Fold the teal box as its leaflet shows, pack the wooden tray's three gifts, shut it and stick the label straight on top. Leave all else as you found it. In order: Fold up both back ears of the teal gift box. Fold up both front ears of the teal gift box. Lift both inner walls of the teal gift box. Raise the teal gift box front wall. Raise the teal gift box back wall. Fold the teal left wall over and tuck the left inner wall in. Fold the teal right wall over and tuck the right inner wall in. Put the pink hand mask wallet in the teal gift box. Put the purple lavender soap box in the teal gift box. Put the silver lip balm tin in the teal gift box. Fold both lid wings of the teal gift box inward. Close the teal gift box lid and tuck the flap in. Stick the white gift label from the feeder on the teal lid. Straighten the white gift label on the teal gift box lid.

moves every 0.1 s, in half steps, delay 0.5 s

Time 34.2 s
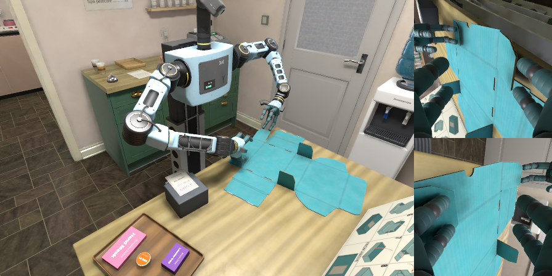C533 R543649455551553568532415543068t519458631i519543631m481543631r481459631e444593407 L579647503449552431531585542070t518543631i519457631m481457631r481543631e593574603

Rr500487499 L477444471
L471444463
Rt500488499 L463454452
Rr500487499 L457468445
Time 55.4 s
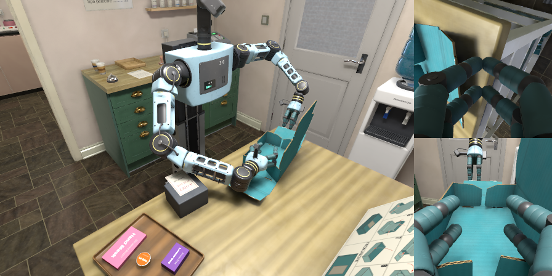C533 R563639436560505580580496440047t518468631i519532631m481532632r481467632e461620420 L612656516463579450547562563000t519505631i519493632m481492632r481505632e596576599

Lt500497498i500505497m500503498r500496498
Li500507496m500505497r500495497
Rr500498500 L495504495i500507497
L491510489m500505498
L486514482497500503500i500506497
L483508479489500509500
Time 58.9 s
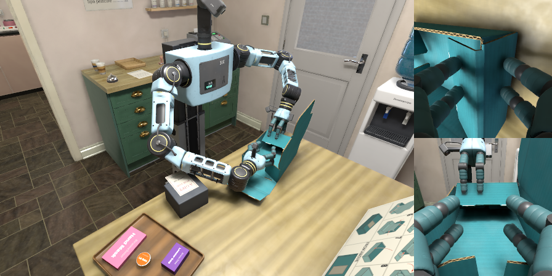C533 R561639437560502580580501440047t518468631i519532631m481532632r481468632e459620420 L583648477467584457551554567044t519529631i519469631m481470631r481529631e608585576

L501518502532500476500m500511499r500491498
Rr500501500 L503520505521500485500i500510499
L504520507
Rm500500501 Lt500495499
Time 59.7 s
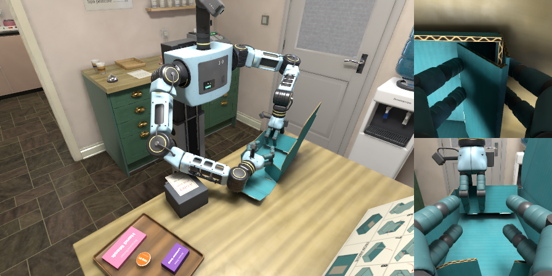C533 R560638437560500580580501440047t518468631i519532631m481531631r481468631e459621421 L582654475496600492560509579035t519525630i519474629m481474629r481525631e611584550

L507494512
Rm500500499 L507496512507500498500
L508498515499500504500i500512498m500512498
L506500514492500508500t500498499r500494498
Rm500502500r500501500 L506498514489500509500r500493498
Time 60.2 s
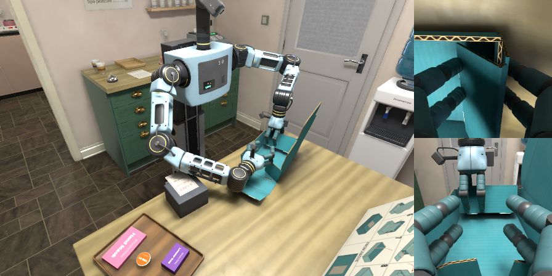C533 R560638437560500580580501440047t518468631i519532631m481532632r481468631e459621421 L582653475497600493560507580035t519524630i519473629m481473629r481524631e611584550

L503496511487500509500t500497499i500513497m500513497
L502496509492500508500t500496499i500514497m500514497r500491497
Rm500502500 Lt500495499i500514496m500514496r500489497
Rr500499500 Lt500494499i500514496m500515496r500488496
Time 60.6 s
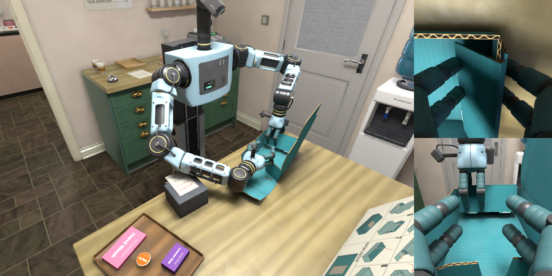C533 R561638437560500580580501440047t518468631i519532631m481530631r481468631e459621421 L583652476497600496560505580035t519523630i519472631m481472631r481523631e612584549

Rm500503500 L499500502499500502500t500493499i500515496m500516496r500486496
Lt500492498i500516495m500517495r500485495
Li500517495m500518495r500484495
Lt500491497i500518494m500519494r500483494
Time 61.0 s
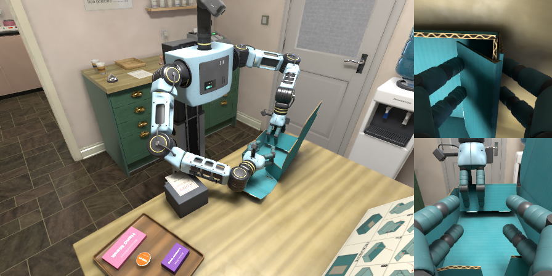C533 R561638437560500580580501440047t518468631i519532631m481531631r481469631e459621421 L584652478493599489560513579033t519523630i519474631m481474631r481523630e612584555

Rr500498500 Lm500518494
R503504505 Lt500496499i500508498m500508498r500493498
R509506513 L498498499t500501500i500499500m500499500r500501500
R511508513499500498500 L497498497t500503500i500497500m500497500r500503500
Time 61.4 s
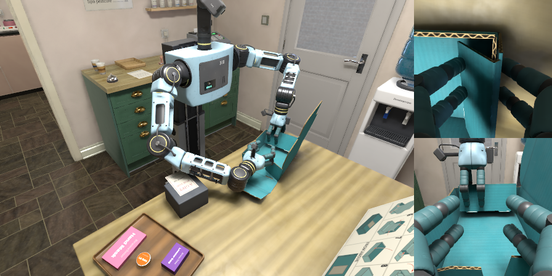C533 R561638437560500580580501440047t518468631i519532631m481532631r481469631e459621421 L584652478492599489559513579032t519523630i519475630m481475631r481523630e612584555

R506512510497500497500 Lt500503500i500497500m500497500r500503500
R501514504497500497500 L497498495
R499514502496500499500 L497498495
Rm500499500
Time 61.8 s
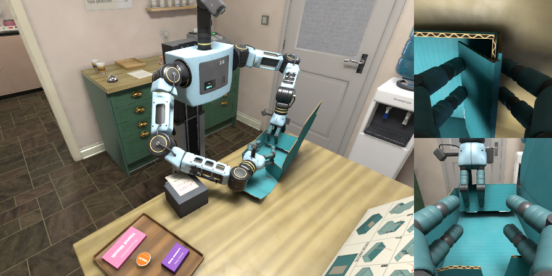C533 R561638438560500580580501440047t518468631i519532631m481532631r481468631e459621421 L584652478492599489559513579032t519523630i519475630m481475631r481523630e612584555

Lr500499500
R496512499 Lt500499500
Lr500498500
Lt500498500
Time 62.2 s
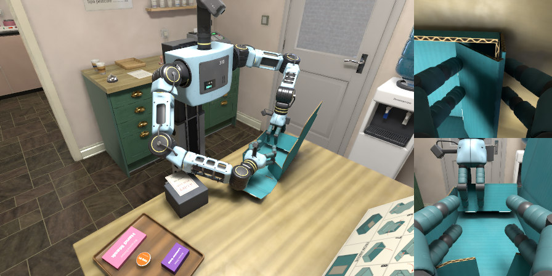C533 R563639439560502580580500440047t518468631i519532631m481534631r481468631e460621421 L583652477492599489559514579039t519527630i519471630m481471631r481527630e612584555

Rr500500501
R496512499503500497500m500499500 Lr500497499
R496514499504500499500t500502500i500498500m500498500r500502500
R498514501506500500500t500503500i500496500m500496500r500505499
R499514504504500499500t500509498i500487498m500488498r500513497 Lm500501500
R500514506503500497500t500514497i500479495m500480495r500521494
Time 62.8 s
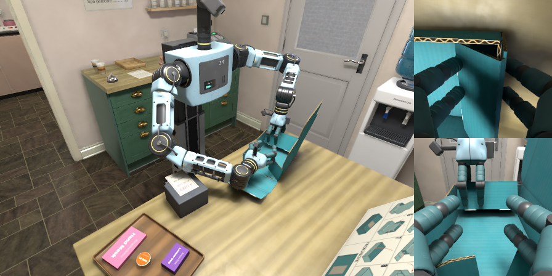C533 R563639439560504580580500440047t518468631i519532631m481532631r481468631e460621421 L583651477492599489559514579040t519527630i519471630m481471631r481527631e612584554

R500512508503500497500t500499500i500501500m500501500r500497500 Lt500498500
Rr500490502
R498510506m500511503r500485503 Lt500497499r500497499
Rm500508502r500489502 Li500501500
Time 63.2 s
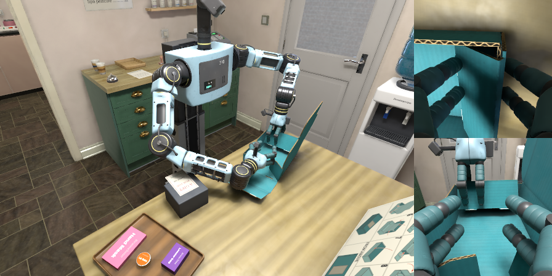C533 R563640439560504580580503440044t518470631i519530631m481530631r481471631e460621421 L583652477492599489559514579040t519527630i519471630m481471631r481527630e612584554

Rm500506501r500492501 Lr500497500
Lr500497500
Rm500503500
Rr500499499
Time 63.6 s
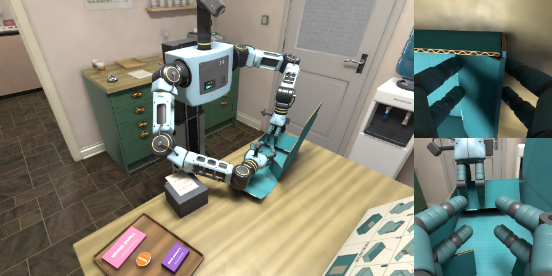C533 R564640440559504580580506440033t518474630i519523630m481523630r481477630e461621421 L583652477492599489559514579040t519527631i519471630m481471631r481527630e612584554

Rt500497500i500504500m500505500r500496499 Lm500502500
R494498498t500485500i500516500m500518499r500483498 Lr500497499
R494482498t500485500m500520498r500481498e495494495
R494478492500500492500m500518498r500483498 Lm500502499
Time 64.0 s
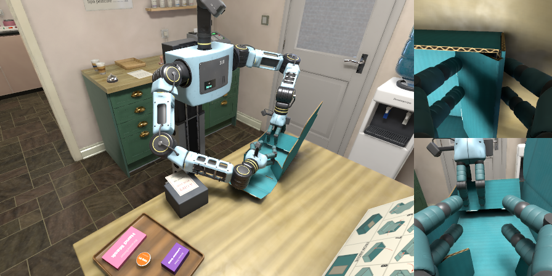C533 R564640441559504580580506440040t518472631i519528631m481530631r481468632e461621421 L583652477492599489560514579039t519526630i519471630m481471631r481527630e612584554

R493480481501500490500t500496500i500505500m500512498
R490486475500500492500m500505499r500501500 Li500502500
R489490472500500492500m500501500r500507501
R489494472500500494500m500494501 Lt500499500m500502500
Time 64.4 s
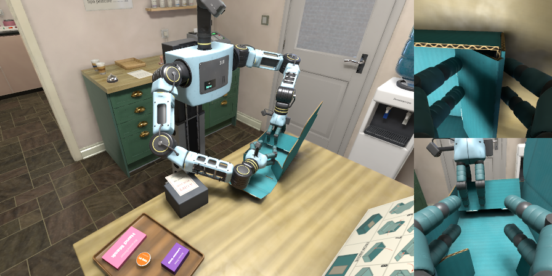C533 R564640441559504580580506440050t518467631i519533631m481535631r481463631e461621421 L584652477492599489560514579039t519526630i519471630m481471631r481526630e612584554

R489494472500500494500m500492501r500505501
R491496479m500493501r500503501
Rm500495501 Li500502499
hold
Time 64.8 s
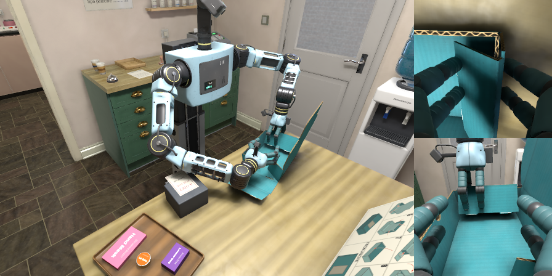C533 R563637438560502580580503440071t518456631i519543631m481553629r481448630e459620420 L583652476492599489560514579039t519526630i519471630m481471630r481526630e612584554

Lr500498500
Lm500503500
Li500503500
R498502499
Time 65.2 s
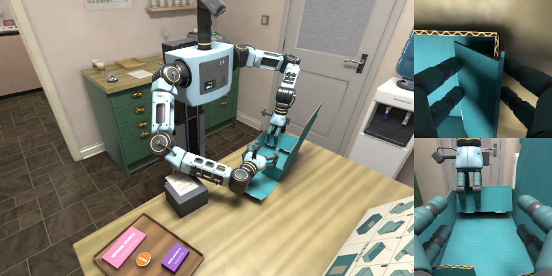C533 R561636433560500580580500440071t518456631i519544631m481547630r481455631e460619420 L583652476492599489559514579039t519526630i519471631m481471630r481526630e612584554

R499506496
R499514496 Lt500499500
R499518498t500503500i500497500m500498500r500502500 Lt500499500
R498516501t500512500i500488500m500488500r500512500 Lt500499500
R499512504t500512500i500488500 Lt500500499
Rt500506500i500490500m500489500r500512500 Lt500500499
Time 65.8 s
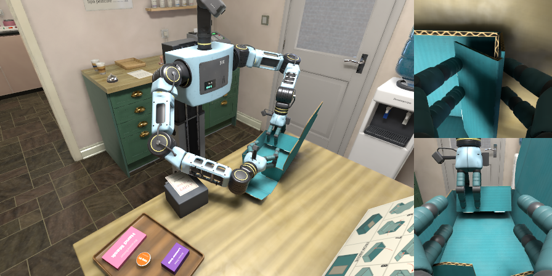C533 R561636433560500580580500440071t518456631i519544631m481544631r481456631e460619420 L583652477492599489559514579038t519526630i519471630m481471631r481526630e612584554

R499510504499500502500t500505500m500495500r500505500
Rt500502500i500498500 Lt500500501i500501500
R499510502t500507499i500491498m500491498r500509498 Lm500501500
R499510502500498500500t500511497i500484496m500483496r500517496
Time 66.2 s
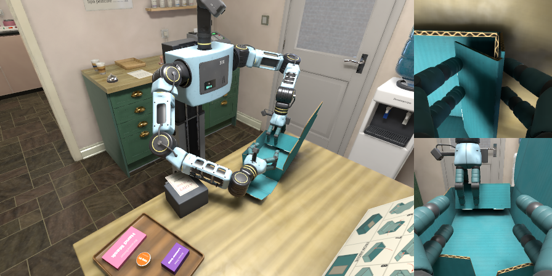C533 R561638432560500580580500440064t518460631i519540631m481541631r481458631e461619420 L583651477492599489559514579038t519526630i519471630m481472631r481526630e612584554

R501510504t500500501i500501500m500499500r500501500 Lt500499500
R499508504499500502500t500496501m500505501r500495501
R499508504i500508502m500510502r500491502 Li500499500m500500499
Rm500508501r500494501 Lm500499500
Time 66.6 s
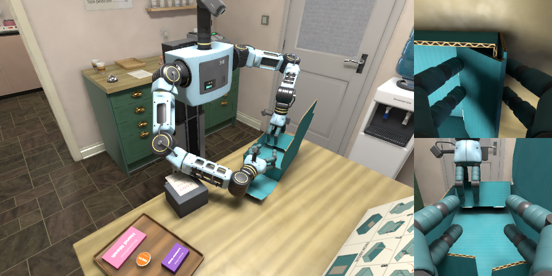C533 R561639432560501580580500440046t518469631i519531631m481532631r481468631e461620420 L583652477492599489559514579038t519526630i519472630m481473631r481526630e612584554

Rm500506501r500495501
hold
hold
Rm500502500 L497500495502500499500t500497500i500506500m500506499r500494499
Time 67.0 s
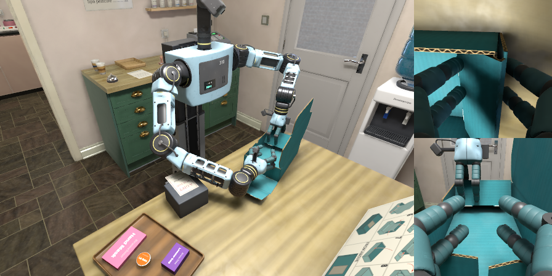C533 R562639432559502581581499441038t518472631i519526630m481526630r481474630e462620420 L583651477492599489559514579038t519526630i519472630m481473631r481526630e612584554

L498502493505500495500t500488497i500519495m500520495r500481494
Rm500501500r500498499 L500504494510500493500t500480493i500531488m500531488r500469487
L501504498513500491500t500479492i500530487m500529487r500467485
R498510499m500500499r500499499 L499504498511500491500t500479492i500521491m500521491r500468485
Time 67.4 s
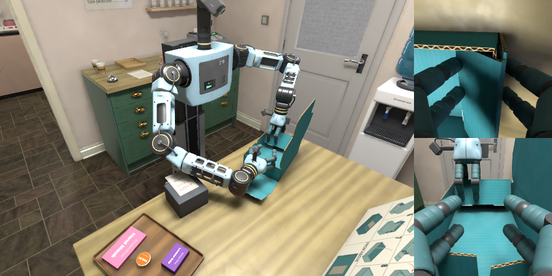C533 R562639432560503580580500440043t518470631i519529631m481532631r481469632e461619420 L583651477492599489559514579039t519526630i519471630m481471630r481526630e612584554

Rm500499500 L499504498510500493500t500483494i500517493
R496510499r500501500 L501502498508500494500
Rm500499500 L500502500505500495500i500518492
L502498501501500498500i500518491
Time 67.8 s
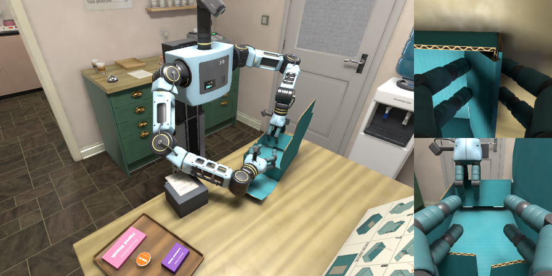C533 R562639433560503580580499440043t518470631i519529631m481532632r481468632e461619420 L584652477494599492560510580018t519519629i519485627m481486627r481519629e612584552

L503498503495500503500
L505496505490500506500
Rm500499499 L507494506487500509500
L507494506487500509500t500487494i500520490m500520490r500475486
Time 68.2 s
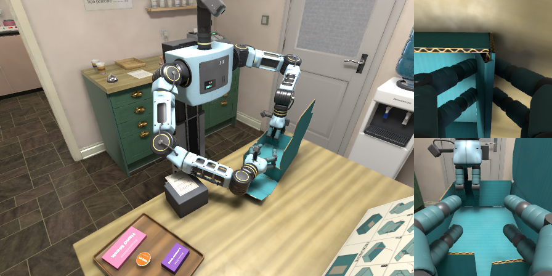C533 R562639433560503580580500440043t518470631i519529631m481531631r481468631e462619420 L584653478498600499560502580009t519514628i519489627m481489627r481514628e611584548

L505496505487500509500
Li500521489m500522488r500477487
hold
Rm500500501r500500501
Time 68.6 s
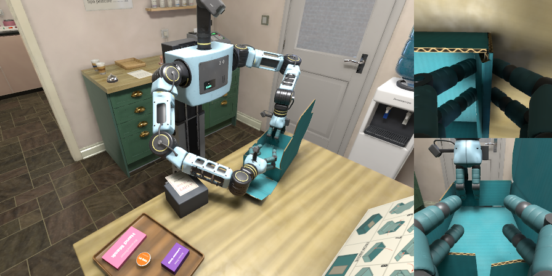C533 R562639432560503580580499440043t518470631i519529631m481531631r481470631e462619420 L584653478498600497559504580009t519513628i519488628m481488628r481513628e612584550

Rm500501501
hold
hold
L501494498508502494500t500493497i500517492m500517491r500483491e503486476
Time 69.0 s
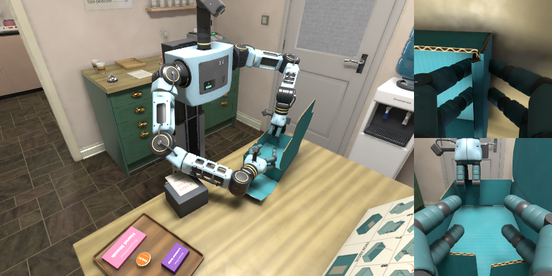C533 R562639432560503580580500440043t518470631i519529631m481529630r481470631e462619420 L585652478493599489559513580008t519511627i519487628m481487629r481511628e612584556

L499492496518502486500t500496499i500513494m500513494r500487494
Rr500501499 L498494493528500481500t500498500i500510496m500510496r500490496
L497500495531500478500t500499500i500508497m500508497r500492497
L499506496531500478500i500506498m500506498r500492497
L499512498529500479500t500499499i500504498m500504498r500493496
Rm500499500 L501514498524500482500i500502499m500503499r500493497
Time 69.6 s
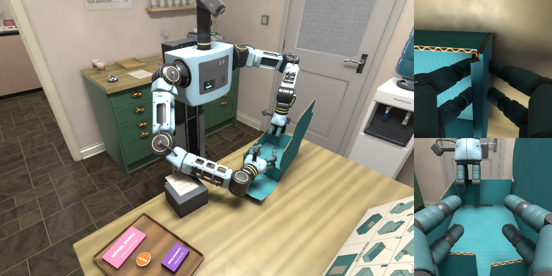C533 R562639432560503580580500440043t518470631i519529631m481530631r481469632e461619420 L585652478493599490559512580008t519511627i519487628m481487629r481511628e612584555

L500514500519500484500m500502499
L502512501i500500501m500501500r500493497
L501512502t500499500m500500501
L501512502i500499501
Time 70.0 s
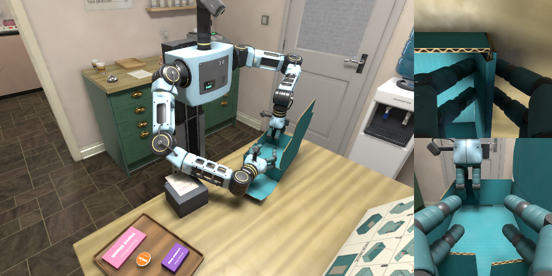C533 R562639432560503580580500440043t518470631i519529631m481531631r481470631e462619420 L585652478505600507559491580010t519514629i519487628m481487628r481513629e611582543

Lm500499501r500494497
hold
Rr500499500 Li500501500
Lm500501500r500495498
